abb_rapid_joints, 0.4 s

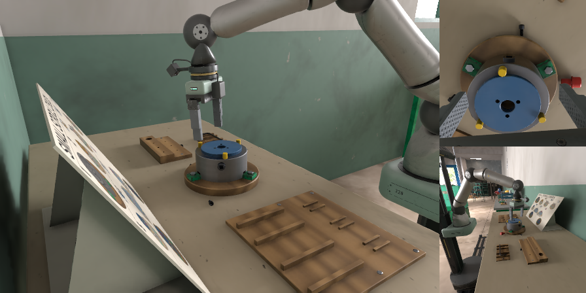R joints 34 37 9 73 -4 73 27, 564 -283 127, -4 5 -100, -80 -60 0, 108. Torso joints 451. Camera 904 367 348, -47 -82 -35, -86 50 -2
MoveAbsJ [34.4,36.6,9.0,73.3,-4.1,73.5,27.3], vmax, fine, tool0;
g_MoveTo 107.9;
Set_torso [450.9];

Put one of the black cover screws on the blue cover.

MoveAbsJ [36.9,53.2,7.5,52.1,-3.0,83.1,23.9], vmax, fine, tool0;
